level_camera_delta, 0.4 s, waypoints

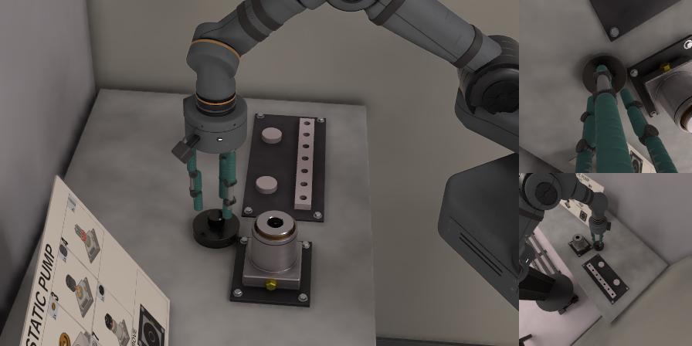R -46 959 1143, 0 100 0, 99 0 15, 46. Camera 1880, 2 62 79, 100 -3 0

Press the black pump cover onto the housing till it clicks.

R499518498500501500500
